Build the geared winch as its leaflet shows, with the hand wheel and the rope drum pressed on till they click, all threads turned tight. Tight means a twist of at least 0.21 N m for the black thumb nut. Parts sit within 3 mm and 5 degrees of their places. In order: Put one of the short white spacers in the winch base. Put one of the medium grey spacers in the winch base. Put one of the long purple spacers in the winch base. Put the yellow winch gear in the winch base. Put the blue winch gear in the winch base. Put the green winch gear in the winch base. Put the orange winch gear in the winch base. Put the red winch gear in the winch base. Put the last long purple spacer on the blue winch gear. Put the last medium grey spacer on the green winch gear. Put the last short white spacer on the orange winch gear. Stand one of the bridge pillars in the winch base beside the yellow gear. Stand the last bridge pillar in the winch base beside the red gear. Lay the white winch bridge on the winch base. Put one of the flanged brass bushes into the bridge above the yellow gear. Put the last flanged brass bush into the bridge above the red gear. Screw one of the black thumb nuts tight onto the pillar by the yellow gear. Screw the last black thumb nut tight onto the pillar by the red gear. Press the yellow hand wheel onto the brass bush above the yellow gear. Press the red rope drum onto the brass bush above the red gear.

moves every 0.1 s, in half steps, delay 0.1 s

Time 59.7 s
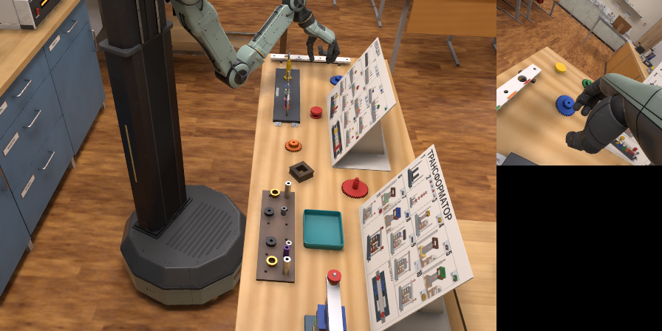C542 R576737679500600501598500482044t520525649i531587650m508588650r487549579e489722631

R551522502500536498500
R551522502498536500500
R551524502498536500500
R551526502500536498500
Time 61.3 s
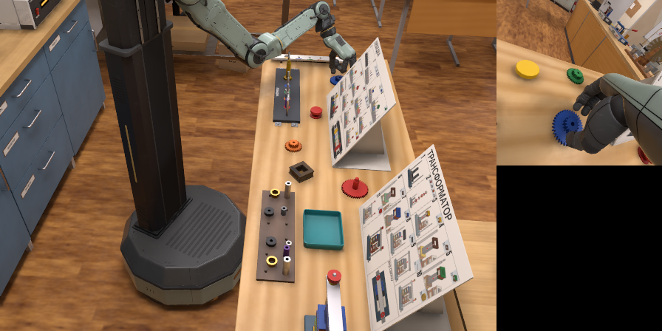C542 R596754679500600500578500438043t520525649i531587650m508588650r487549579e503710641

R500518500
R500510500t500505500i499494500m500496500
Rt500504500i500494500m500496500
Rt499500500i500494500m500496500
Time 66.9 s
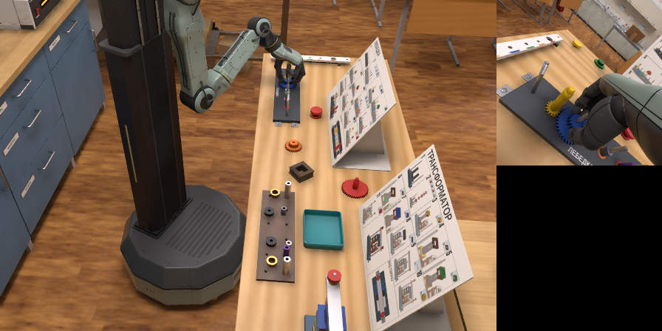C542 R541752665500600500600500504027t519532649i531577650m508578649r487552567e458733605

R500506500
hold
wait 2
R500500500t501508498i500495499m500497499
Rt500499500i500499500m500499500
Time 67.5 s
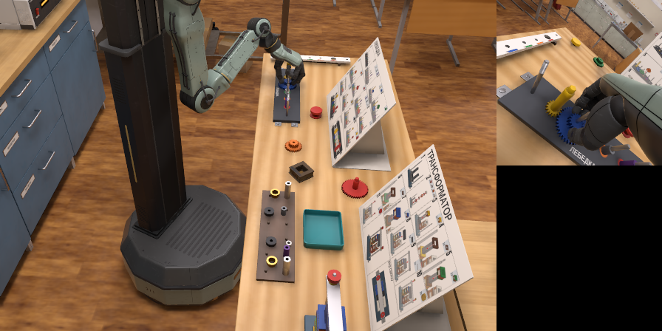C542 R541753665500600500600500503027t519532649i530577650m508578649r487552567e457734605

R500502500i500501500m500501500
hold
Rt500500499i500501500m500501500
Rt500499500i500501500m500501500
Rt500495500i499506500m500505500r500500501
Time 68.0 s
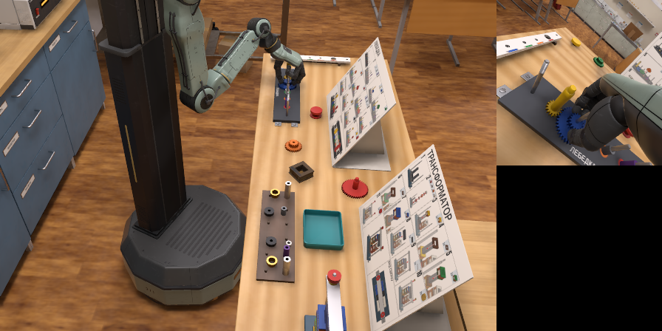C542 R541753665500600500600500503031t519530648i531579650m508579650r487552567e457734605

Rt501492500i499511500m500510500r500498505
Ri500509500m500508500r500499506
Ri500506500r500499506
R500492500t500501500i501501500r500499506
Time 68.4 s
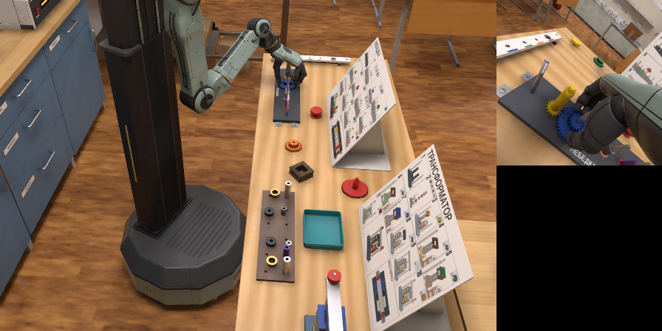C542 R541753665500600500600500503046t519523648i530588650m508588650r487551572e457734605

R500462500i500499500r500498505
R500430500r500498504
R502412500
R510410500498502502500t500499500i500501500m500501500
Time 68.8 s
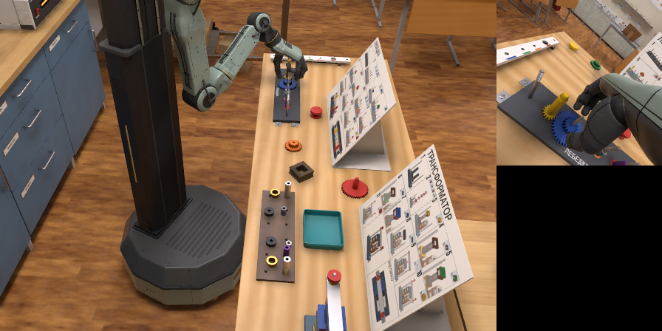C542 R541745665501600500600499503046t519523648i530589650m508589650r487549579e460733607

R543430503498508502500
R576458506500510500500
R593484509500512500500
R600500514500512500500
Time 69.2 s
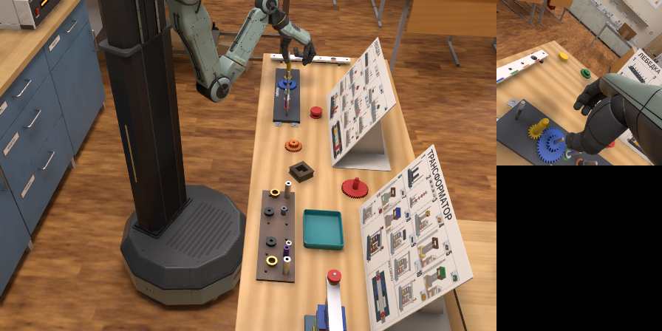C542 R550730666500600500600500499048t519523648i530590650m508589650r487548579e473730618

R600506516500512500500
R598506518500512498500
R599506520500514498500
R599506520500514498500
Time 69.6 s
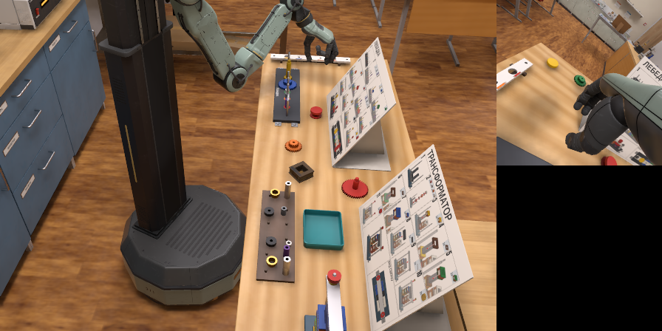C542 R575731670499600500599501488048t519523648i530590650m508590650r487548579e491722628

R600506516499512496500
R599506512501512496500
R598508506502512498500
R599508500502512498500
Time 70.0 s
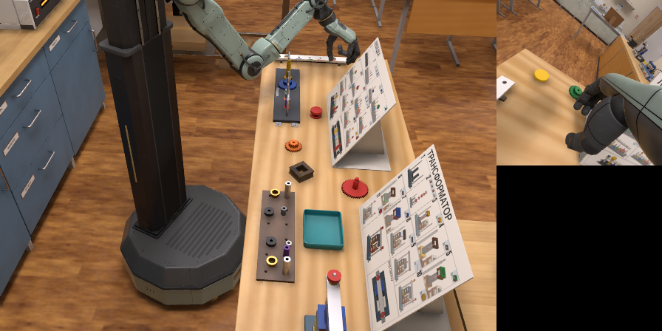C542 R594732673499600499598501479048t519523648i531590650m508590650r487548579e501715633

R600506490501514496500
R598506482501512496500
R594508470501512496500
R589514463500512498500
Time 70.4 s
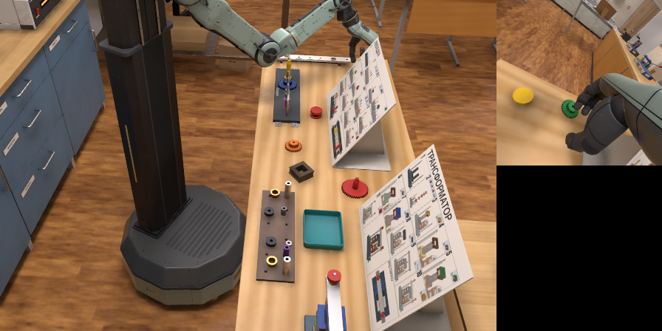C542 R616734671499600500595501470048t519523648i530590650m508590650r487548579e516703636

R577532463500512498500
R562548468501510496500
R534558482501506496500
R511552494
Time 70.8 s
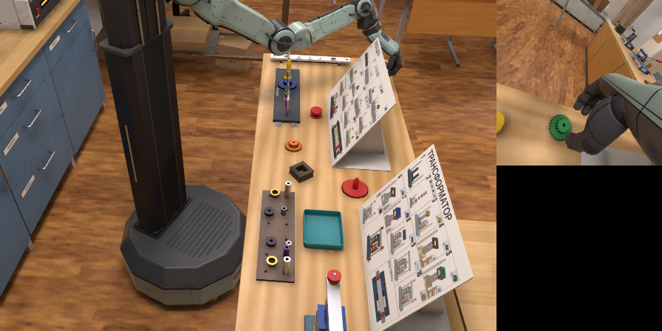C542 R634742663499600500592501461048t519523648i531590650m508590650r487548579e528691634

R500532500500502498500
hold
hold
hold
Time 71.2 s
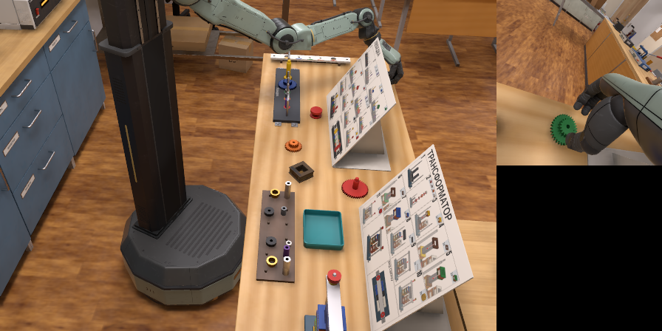C542 R635747663499600500592500460048t519523648i531590650m508590650r487548579e528691635

R498514500
R498528502
R498534502
R500530502t500502500i500498500m500498500
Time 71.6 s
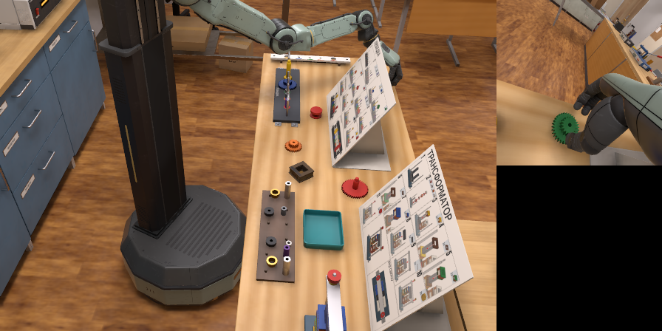C542 R635751663499600500592500460048t519523648i531590650m508590650r487548579e527691635

R500526500t500505500i500495500m500495500
R500518500i500495500
R500508500t500504500i500495500m500495500
Rt500503500i500495500m500495500
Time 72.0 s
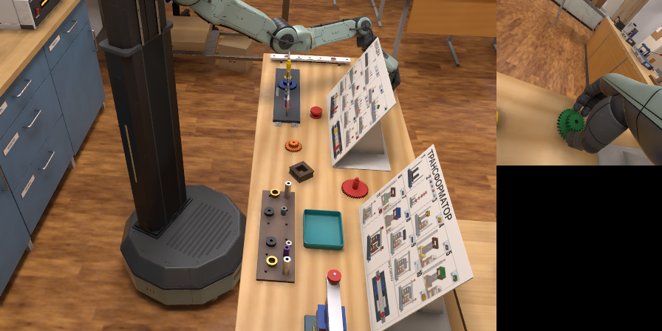C542 R635756663500600500592500460040t519526648i530586650m508585650r487548579e528691635

Rt500503500i500495500m500495500
Rt500499500i500494500m501495500
Rt500503499i500498499m500499499
Rt501513497i499495498m500496498r500501498
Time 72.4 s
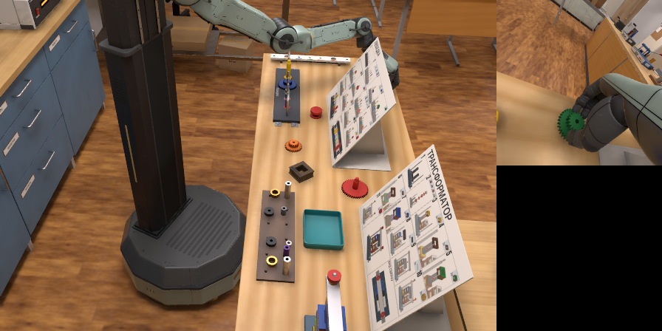C542 R635756663500600500592500460034t519526649i531580650m508580650r487548579e528691635

Rt502523495i499492498m499493497r500500496
Rt502523495i499490498m500491497
Ri499488497m500490497r500500497
R500490500t501517496i498488497r500500497e498492498
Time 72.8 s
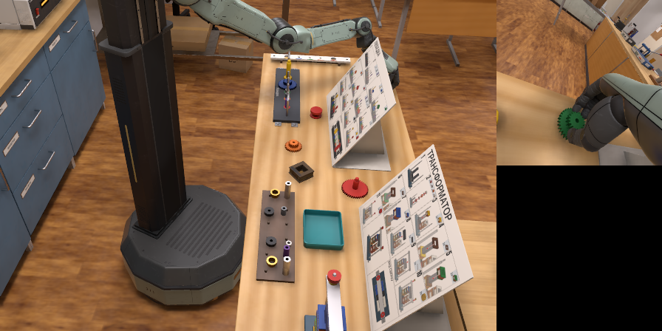C542 R635756663500600500592500460030t520531648i531581650m508580649r487548576e528691635

R500474500t501513497i498490498m500492498r500500497e498478498
R500458500t501514497m500493498r500501497e498468498
R498454498r500501497e498466498
R498460498r500501497e498464498
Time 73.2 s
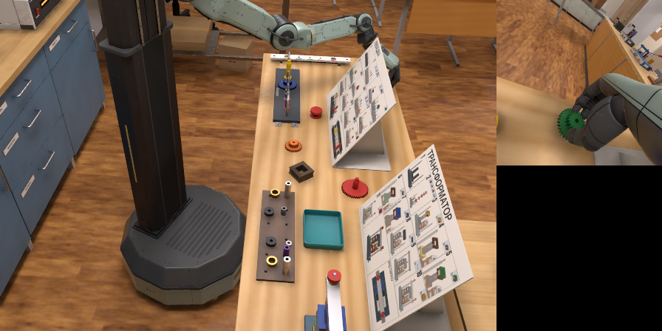C542 R635750663500600500592500460031t520530649i531580650m508580650r487549572e527685635

R500468500e500460500
R500482500r500501498e500464500
hold
R500500500
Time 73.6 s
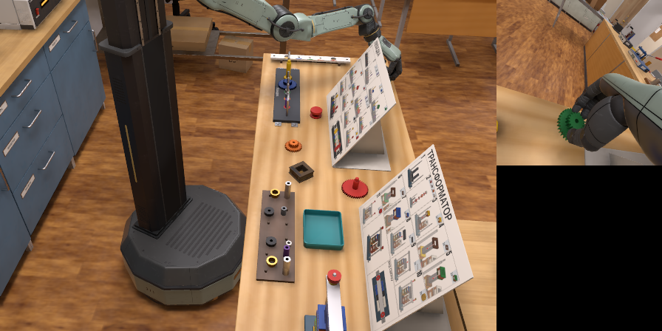C542 R635744663500600500592500460031t520530649i531580650m508580650r487550569e528679635

Rr500501499
hold
hold
R489488506500496500500
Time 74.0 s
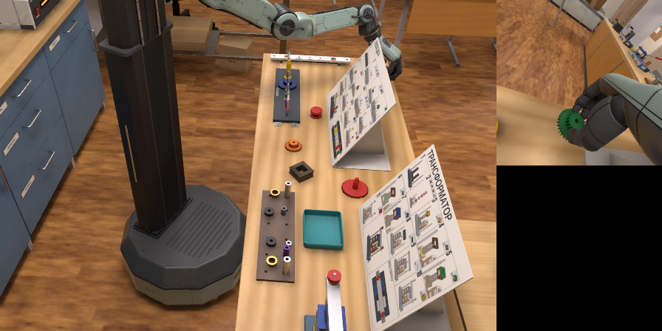C542 R635744663500600500592500460031t520530649i531580650m508580650r487551568e528678635

R472472513500492500500
R459464519500488500500t501517496i499491497
R447466523500484500500t501519495i499490497m500492497
R435474527500482500500t502521494i498489496m500491496
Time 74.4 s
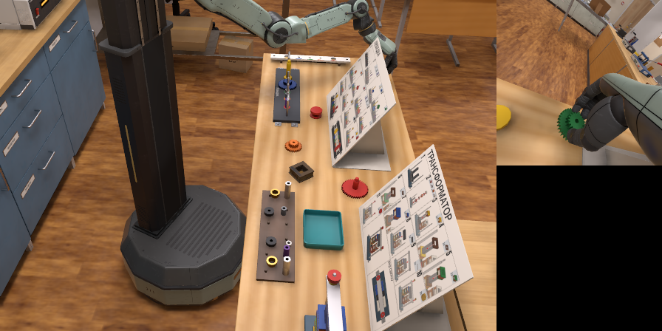C542 R626737667500600500595500469030t519530649i531580650m508580650r487551568e520688634

R425478526500482500500t502522494i498488497m500490496
R419480523500480502500
R412480518500478502500
R407482503500478502500
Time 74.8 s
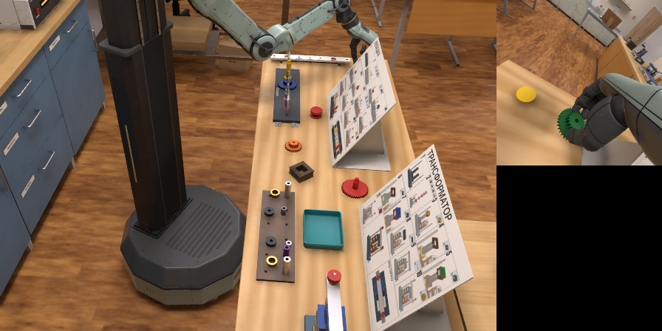C542 R609732672501600500599499484030t520531648i531580650m508579649r487551568e506700631

R407484487498478502500
R408486468498476502500
R409488452501476504500
R414494435501476504500
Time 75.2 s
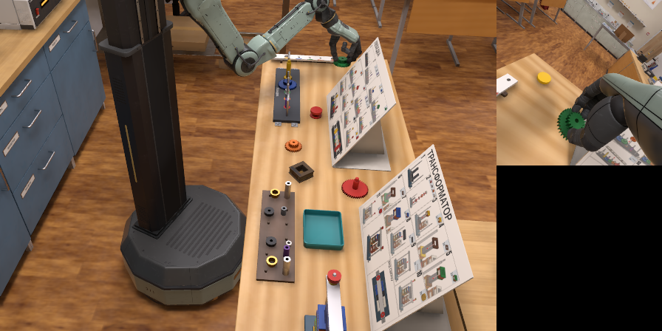C542 R588729666501600500600499501030t520531648i531580650m508579649r487551568e491711622

R423498425498474502500
R436512429498478502500
R450528439501482504500
R470526462501488504500
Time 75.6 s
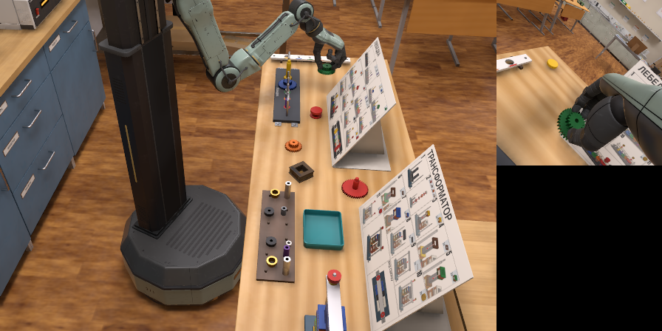C542 R575730653501600500599499516030t520531648i531580650m508579649r487551568e480716613

R490510486
Rt502521494m500491497
Rt502515496i498491497m500494498
R500500500498500500500
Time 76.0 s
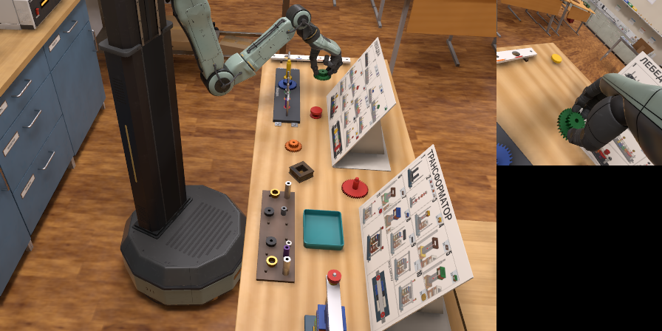C542 R572733650500600500598500520030t520531648i531580650m508579649r487551568e475718609

B494500500
B482500500
B469500500
B462500499
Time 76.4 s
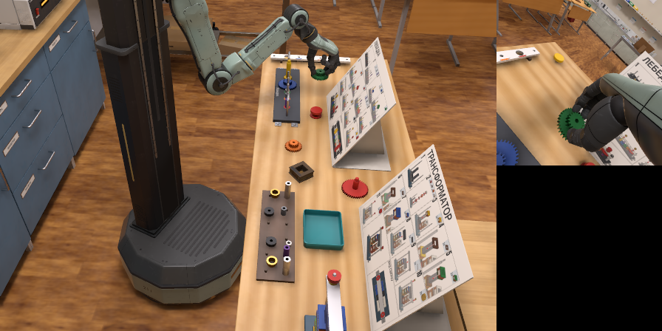C542 R568733652499600500598501520031t520530648i531580650m508579649r487551568e472718611

B463500499
B472500500
B486500500
hold
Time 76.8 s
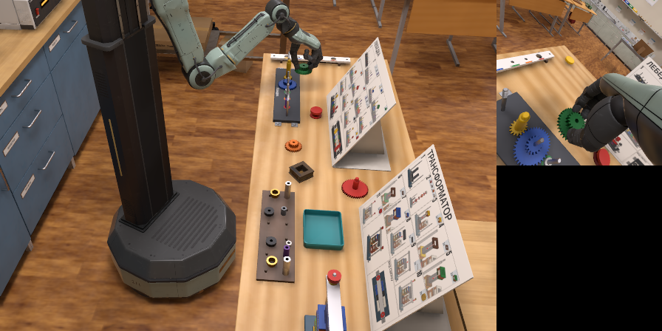C542 R554732659500600499598500520031t520530648i531580650m508579649r487551568e458718619

hold
hold
hold
R475496494
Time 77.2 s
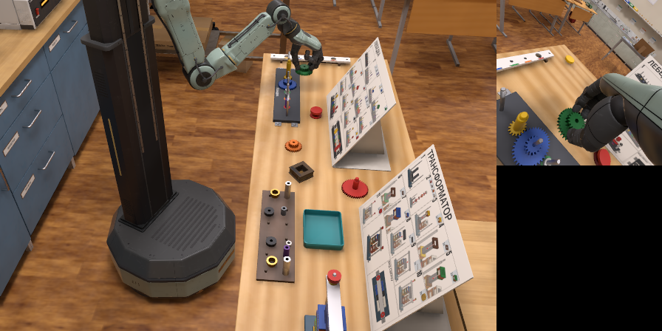C542 R555733659500600500598500520031t520530648i531580650m508579649r487551568e458718619

R455494483
R444496479t501517496
R442500479t501519496i498490498m500493498
R455510485t501521494i498488497m500492497
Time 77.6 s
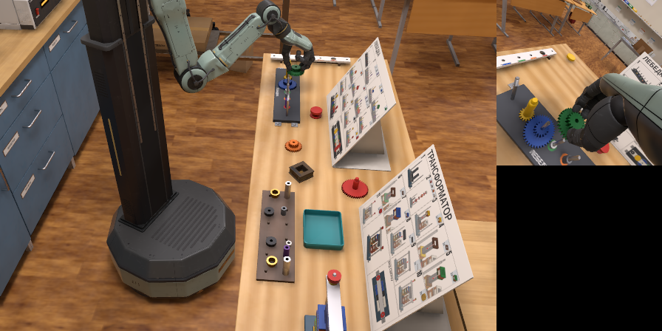C542 R544732655500600500598500520031t520530648i531580650m508579649r487551568e448720614

R472518492t501522494m500491497
R487514496
hold
hold
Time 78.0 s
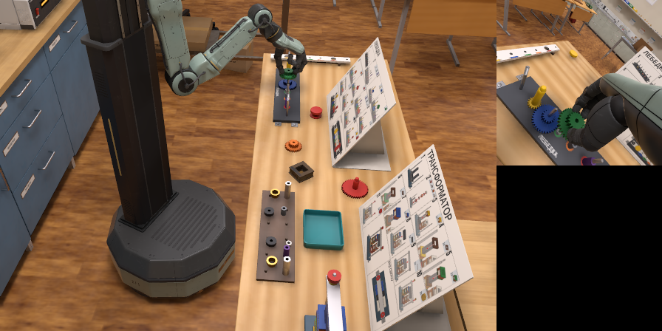C542 R540734653500600500598500520030t520531648i531580650m508579650r487551568e444721612

hold
R500502500
R502504498
R503508495
R504510497
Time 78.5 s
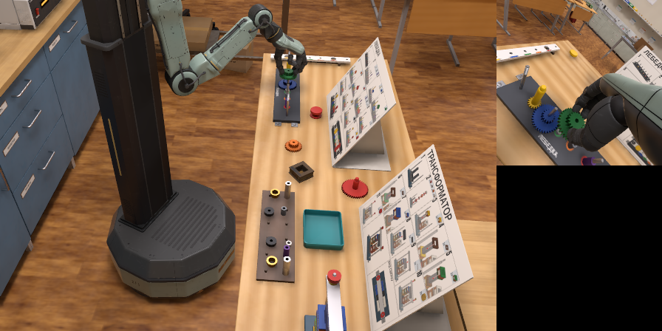C542 R540735653500600500598500520030t520531648i531580650m508579650r487551568e444721612

R502510500
R500510500
R498510500
R500510500
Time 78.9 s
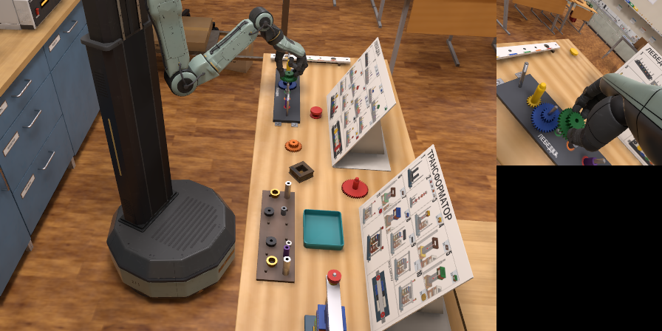C542 R541737653500600500598500520030t520531648i531580650m508579650r487551568e443721612

R500510500
R500508500
hold
hold
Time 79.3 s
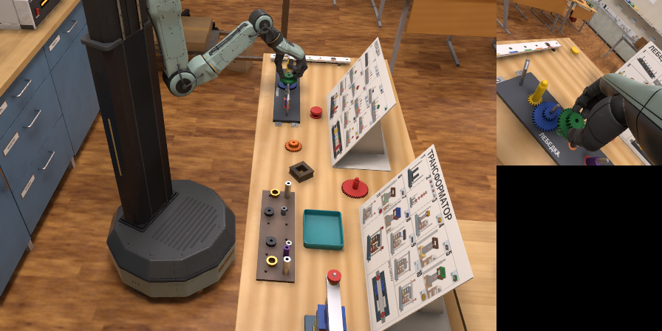C542 R541739653500600500598500520030t520531648i531580650m508579650r487551568e442721612

hold
R500518498
R500536498
R500536500
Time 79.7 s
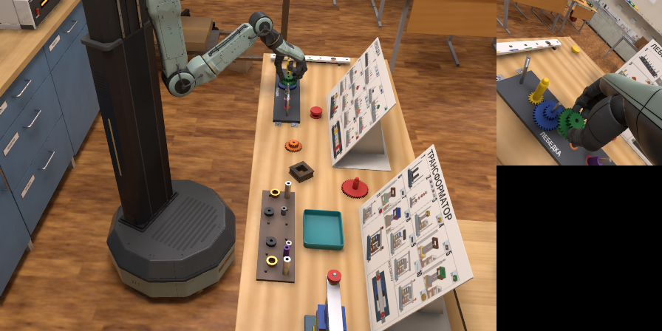C542 R541743653500600500598500520030t520531648i531580650m508579650r487551568e440721611

R500528500
R500518498500508498500
R500510498500516498500
R500504500500518500500
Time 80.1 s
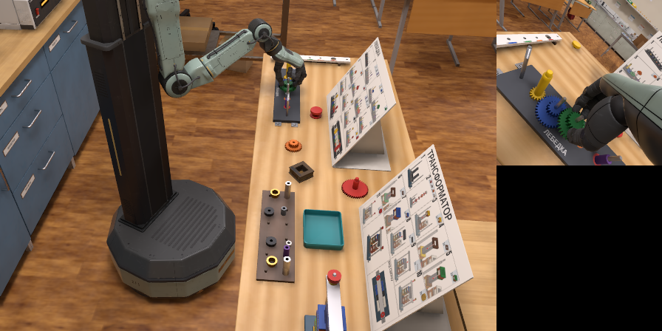C542 R541748653500600500599500516030t520531648i531580650m508579650r487551568e438721610

R500502500500518500500
R502504500500518500500
R502504498500518500500
R500504498500516500500
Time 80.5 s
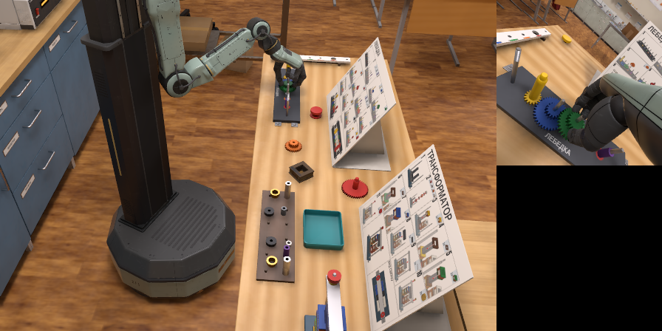C542 R541748653500600500600500502030t519531648i531580650m508579650r487551568e439721610

R502506500498514500500
R502506500
R500508498500502500500
hold
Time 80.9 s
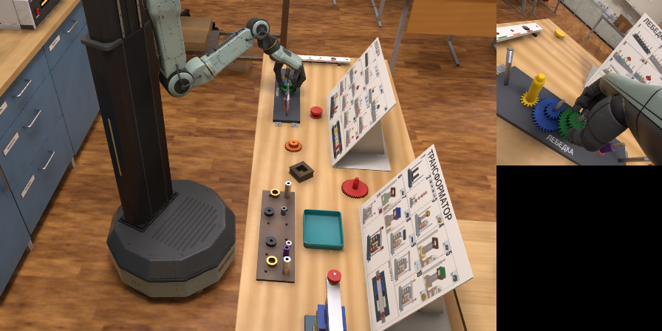C542 R540750653500600500600500494030t520531648i531580650m508579650r487551568e439721611

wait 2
R500502500t501511498i499494499m500495499
Rt500501500i500500501m500499500
Rt500499500i500501500m500501500
hold
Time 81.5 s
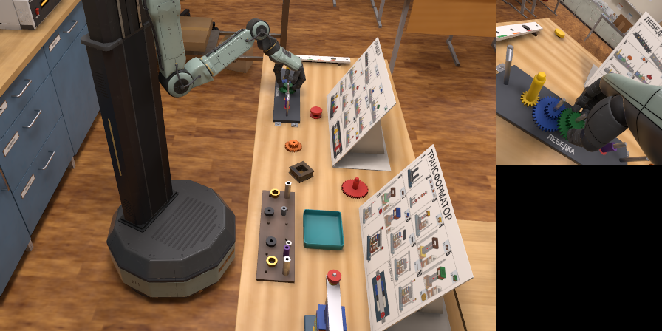C542 R541750653500600500600500494034t520529649i531582650m508581650r487551568e439721611

Rt500500499i500501499m500501499
Rt500499500
Rt500496500i500505500m500505500r500500501
Rt500492500i499509500m500510500r500498505
Rt500494500i499507500m500508500r500499506
Rt500498500i500503500m500504500r500499507
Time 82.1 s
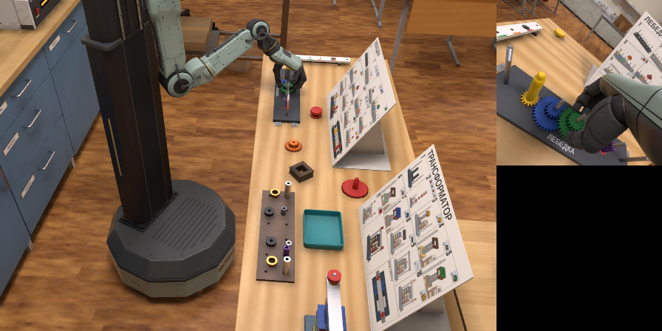C542 R540750653500600500600500494043t520524648i531587650m508586650r487551569e439721611

R500494500r500499506
R500466500i500499500r500499505
R502434498t500502500i500498500m500499500r500499504
R501414484t500502500i500499500
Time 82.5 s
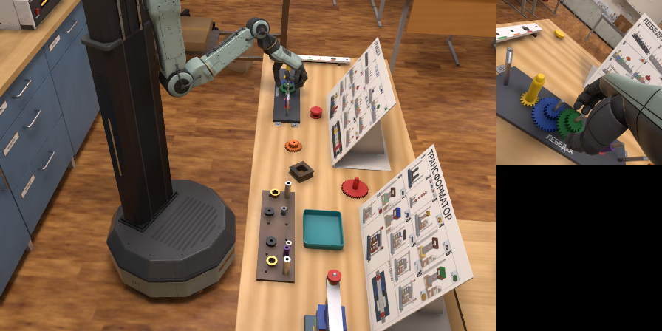C542 R540745653501600500600499494049t520522648i531590650m508590650r487549578e441721612

R500412464t500509499i500496499m500496499r500500499
R501430435t500501500i500499500m500498500r499500500
R504456412t500506500i500496500m500497500r500500499
R504478400t500497501i500501501m500500501r500500501
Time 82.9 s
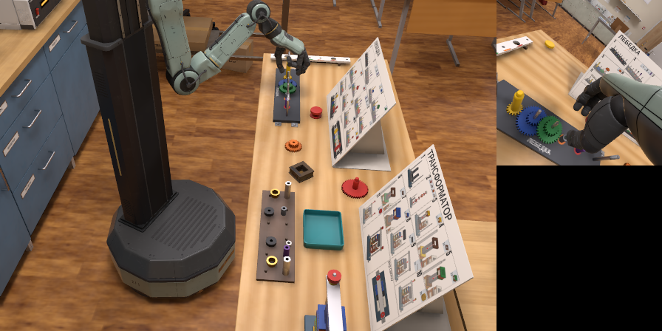C542 R541728642501600500600499494041t520527648i531587650m508587649r486548579e445721612

R503494396i500501500
R503506394
R503512396
R501514396
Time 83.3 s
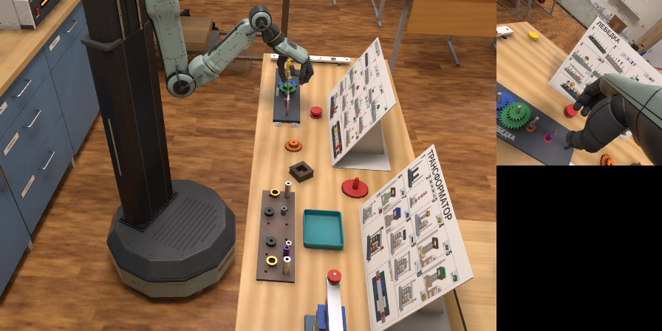C542 R542727622500600500600500494043t520526649i531588650m508587650r486549580e443721610

R501516396
R504518398
R504518398
R504524398
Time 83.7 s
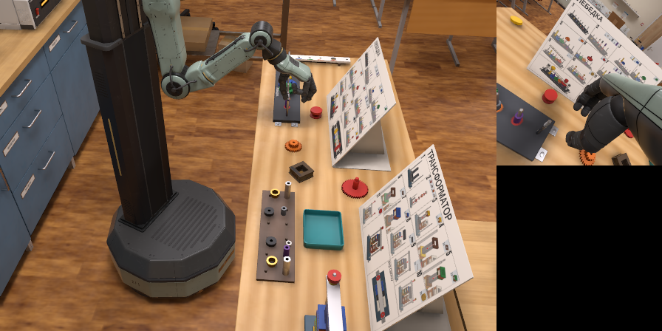C542 R542731596500600501600500494043t520525649i531588650m508587650r486549580e442721607

R502530402
R503540408
R503548418
R501554443
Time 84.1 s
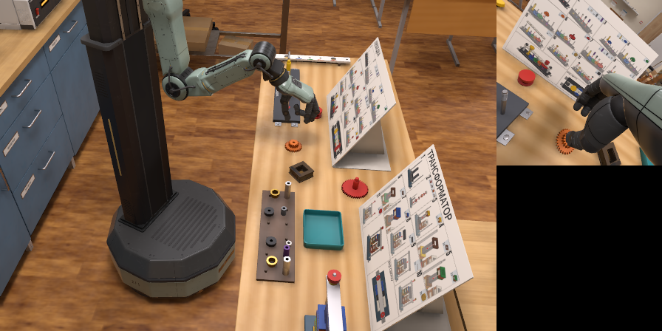C542 R543737577500600501600500494043t520525649i531588650m508587650r486549580e443721605

R501552469
R500532488
hold
hold
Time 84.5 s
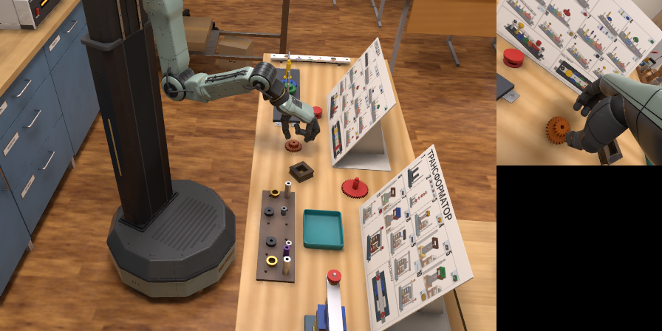C542 R543747569500600500600500494043t520525649i531588650m508587650r486549580e442721605

hold
R492510513
R486520525
R489528518
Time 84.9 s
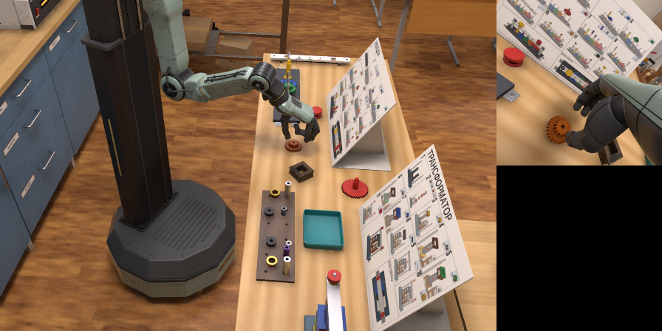C542 R542748570500600500600500494043t520525649i531588650m508587650r486549580e441721605

R497532507t500503500i500499500m500498500
R500530500t500506500i500496500m500495500
R500524500m500495500
R500512500t500505500i500496500m500495500
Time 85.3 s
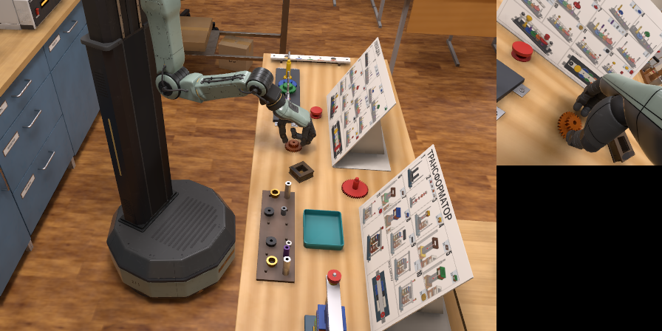C542 R541755572500600500600500494036t520529649i531585650m508584650r486549580e437721608

Rt500505500i500496500m500495500
Rt500505500i500496500m500495500
R500500500t499500499i500496500m500500499
Rt500504499i500499500m500497499
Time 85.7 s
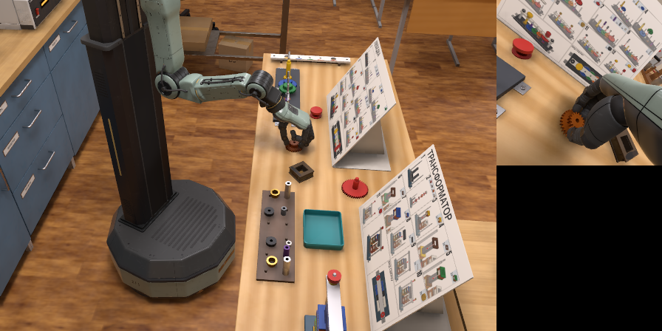C542 R541756572500600500600500494030t520532649i531581650m508580651r486549580e437721608

Rt501514497i499496499m500493498r500500497
Rt502522494i499492498m500489497r500500496
Rt502524493i499490497m500488496
R500494500i499489497m499487495r500500497
